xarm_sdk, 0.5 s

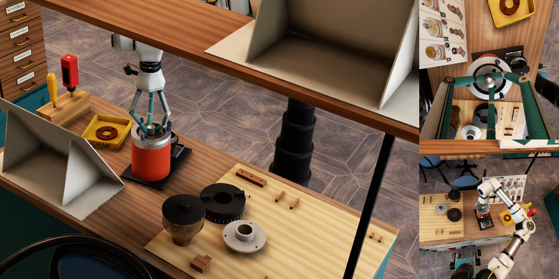R 542 -257 1011, 0 1 -100, -88 47 0, 20, tips 0 -16 198, 16 1 198, -11 14 199. Base. Camera 1653 625 1991, -70 -42 -58, -55 83 6
arm.set_servo_cartesian([541.6, -257.3, 1011.4, 179.7, 0.4, -118.0])
arm.set_gripper_position(98)
arm.move_thumb(0.0, -15.9, 198.3)
arm.move_index(15.8, 1.3, 198.4)
arm.move_middle(-10.7, 14.0, 198.9)
base.move(0.0, 0.0, 0.0)

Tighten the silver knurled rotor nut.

arm.set_servo_cartesian([541.2, -257.9, 1011.5, 179.8, 0.3, -118.5])
arm.set_gripper_position(245)
arm.move_thumb(0.0, -34.1, 198.4)
arm.move_index(31.0, 16.6, 198.4)
arm.move_middle(-27.9, 17.5, 199.1)
base.move(-0.1, 0.0, 0.0)
